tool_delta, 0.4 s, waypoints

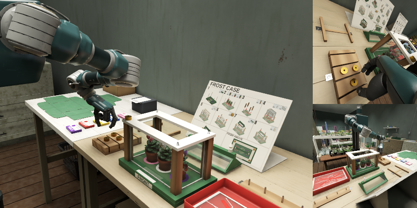R -219 454 1120, 0 100 -1, 99 0 -16, 40, tips 15 20 125, 24 74 126, 6 74 126, -10 41 66, -21 39 60. Base. Camera 565, 0 30 95, 100 -1 0

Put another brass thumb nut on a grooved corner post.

R498502531499501468499t500500500i500499500m500499500r500500499l500500500 B499500500
